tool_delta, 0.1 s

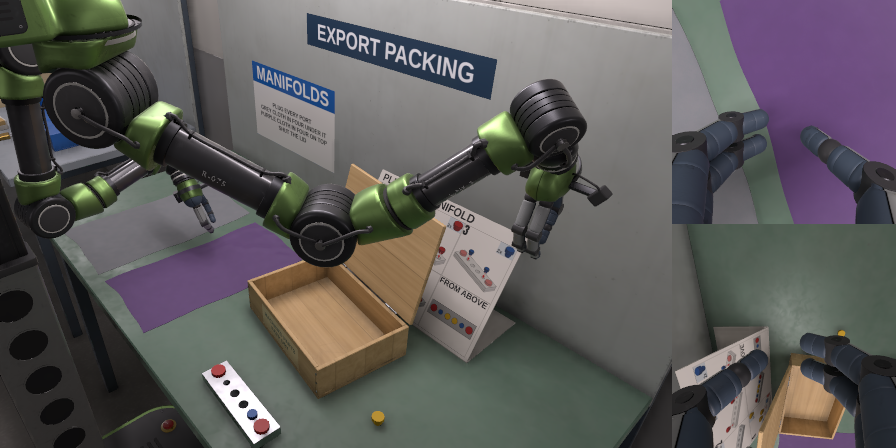R 319 466 683, 0 100 0, -69 0 -72, 26, tips 0 -22 146, 12 21 147, -12 20 146. L -352 795 1244, 29 95 12, 29 3 -96, 26, tips 0 22 145, 12 -21 146, -12 -21 147. Base. Camera 871, 0 54 84, 100 -1 0

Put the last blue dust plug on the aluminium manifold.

R500500500500500500499t500501500i500500500m500500500 L534437516502492478499t500500500i500501500m500501500 B500500500
